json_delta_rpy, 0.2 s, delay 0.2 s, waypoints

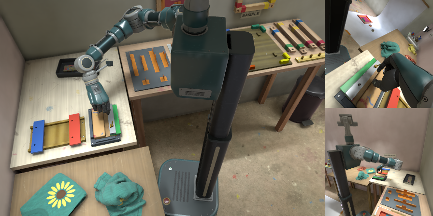R 415 -14 105, -1 4 -100, -61 79 4, 13, tips 15 27 125, 15 67 125, 7 44 74, -10 40 66, -22 39 59. Base. Camera 60 687 1005, 9 -63 -77, -99 -12 -1

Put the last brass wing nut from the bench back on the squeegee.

{"arm": {"position": {"x": 53.7, "y": -76.2, "z": -2.1}, "rotation": {"roll": 2.4, "pitch": 2.2, "yaw": -17.4}, "thumb": {"thumb_x": 0.2, "thumb_y": 0.0, "thumb_z": 0.0}, "index": {"index_x": 0.8, "index_y": 0.2, "index_z": 0.0}, "middle": {"middle_x": 0.0, "middle_y": 0.1, "middle_z": 0.2}, "ring": {"ring_x": 0.0, "ring_y": -0.3, "ring_z": 0.2}, "little": {"little_x": 0.4, "little_y": 0.3, "little_z": -0.6}}, "base": {"forward": 0.2, "left": -0.1, "turn_left": 0.0}}
